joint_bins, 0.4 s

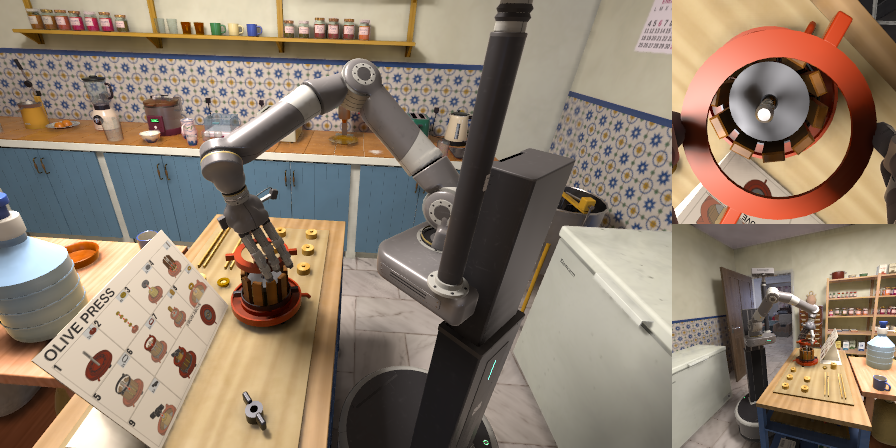R joints -13 45 63 98 -73 96 -119, 362 396 230, -1 -26 -97, -100 3 1, 139, tips 0 -85 176, 30 95 176, 0 77 178, -30 94 176. Torso joints 809. Base. Camera -356 738 758, 66 -56 -49, -63 -77 3

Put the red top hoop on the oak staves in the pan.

130 137 121 133 125 113 139 208 128 128 128 128 128 128 128 128 128 128 128 128 128 128 128 128
